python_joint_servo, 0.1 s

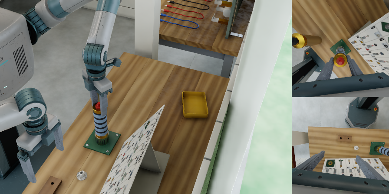R joints 119 53 -100 108 -70 97 -126, 541 -313 266, 0 0 -100, 0 100 0, 128. L joints 129 14 -121 107 -56 63 141, 521 22 202, 0 0 -100, 92 -40 0, 51. Torso joints 586. Base. Camera 1119 -796 1221, -32 65 -69, 89 46 2
right.servo_j([2.074, 0.933, -1.743, 1.886, -1.217, 1.701, -2.191])
right.gripper.move(0.128)
left.servo_j([2.259, 0.240, -2.120, 1.875, -0.970, 1.107, 2.456])
left.gripper.move(0.051)
torso.move(0.586)
base.move(0.000, 0.000, 0.000)

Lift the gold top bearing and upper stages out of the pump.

left.servo_j([2.257, 0.245, -2.120, 1.877, -0.972, 1.102, 2.455])
left.gripper.move(0.066)
